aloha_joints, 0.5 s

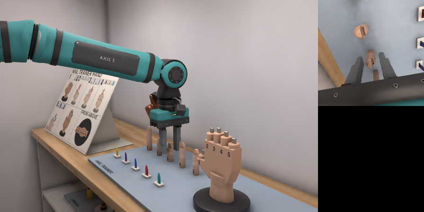R joints -24 -6 110 0 75 -98, 544 219 55, 0 0 -100, -84 -54 0, 35. Camera 525 -694 363, -1 98 -19, 100 1 -2
[-0.427, -0.099, 1.928, -0.002, 1.311, -1.713, 0.32]

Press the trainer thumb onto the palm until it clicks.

[-0.427, -0.097, 1.927, -0.002, 1.312, -1.714, 0.00]
